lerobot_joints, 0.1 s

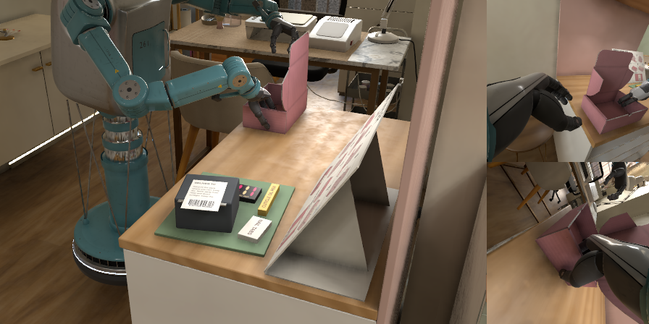R joints 57 26 -43 83 69 -67 -63, 597 -101 843, 37 2 -93, 0 100 2, 5, tips 16 40 122, 21 60 124, 4 61 125. L joints 27 68 -19 114 91 -35 34, 518 244 969, 9 -77 -63, -99 0 -14, 41, tips 15 -19 125, 21 -75 126, 5 -74 125. Torso joints 250. Base. Camera 1072 -1476 1486, -33 82 -47, 93 38 1
{"right_j1.pos": 57.5, "right_j2.pos": 25.5, "right_j3.pos": -43.3, "right_j4.pos": 83.3, "right_j5.pos": 68.9, "right_j6.pos": -66.9, "right_j7.pos": -63.1, "right_grip.pos": 6, "right_thumb_x.pos": 16.0, "right_thumb_y.pos": 40.0, "right_thumb_z.pos": 121.8, "right_index_x.pos": 20.6, "right_index_y.pos": 59.9, "right_index_z.pos": 124.3, "right_middle_x.pos": 3.8, "right_middle_y.pos": 60.7, "right_middle_z.pos": 124.6, "left_j1.pos": 27.1, "left_j2.pos": 68.1, "left_j3.pos": -19.2, "left_j4.pos": 114.1, "left_j5.pos": 90.9, "left_j6.pos": -34.8, "left_j7.pos": 34.4, "left_grip.pos": 42, "left_thumb_x.pos": 15.0, "left_thumb_y.pos": -18.7, "left_thumb_z.pos": 124.6, "left_index_x.pos": 20.7, "left_index_y.pos": -74.6, "left_index_z.pos": 125.9, "left_middle_x.pos": 4.6, "left_middle_y.pos": -74.3, "left_middle_z.pos": 125.4, "t1.pos": 249.8, "forward.pos": 0.0, "left.pos": 0.0, "turn_left.pos": 0.0}

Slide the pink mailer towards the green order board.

{"right_j1.pos": 57.4, "right_j2.pos": 26.1, "right_j3.pos": -42.7, "right_j4.pos": 82.1, "right_j5.pos": 70.4, "right_j6.pos": -67.1, "right_j7.pos": -65.1, "right_grip.pos": 0, "right_thumb_x.pos": 17.0, "right_thumb_y.pos": 48.0, "right_thumb_z.pos": 119.8, "right_index_x.pos": 20.1, "right_index_y.pos": 53.1, "right_index_z.pos": 122.0, "right_middle_x.pos": 4.0, "right_middle_y.pos": 57.5, "right_middle_z.pos": 123.3, "left_j1.pos": 27.3, "left_j2.pos": 67.9, "left_j3.pos": -19.3, "left_j4.pos": 114.0, "left_j5.pos": 90.8, "left_j6.pos": -35.0, "left_j7.pos": 34.4, "left_grip.pos": 43, "left_thumb_x.pos": 14.9, "left_thumb_y.pos": -18.9, "left_thumb_z.pos": 124.5, "left_index_x.pos": 20.7, "left_index_y.pos": -74.6, "left_index_z.pos": 125.9, "left_middle_x.pos": 4.6, "left_middle_y.pos": -74.9, "left_middle_z.pos": 125.1, "t1.pos": 249.7, "forward.pos": 0.1, "left.pos": 0.0, "turn_left.pos": 0.0}
